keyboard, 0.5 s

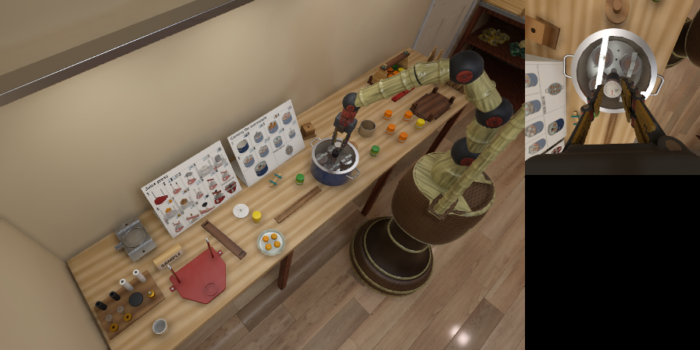R 380 1223 1050, -2 100 3, 81 3 -59, 36. Base. Camera 1435, 0 82 57, 100 0 0

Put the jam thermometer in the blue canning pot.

> f40 x36
